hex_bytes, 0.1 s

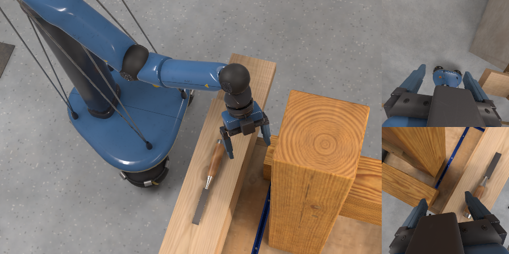R -10 1422 567, 11 90 -43, -94 -5 -34, 94. L 179 1385 1120, 5 100 -3, -23 -1 -97, 94. Camera 1637, -10 91 40, 99 11 0

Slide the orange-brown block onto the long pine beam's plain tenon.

85771B8478D38186B300B8007FF800800800800000
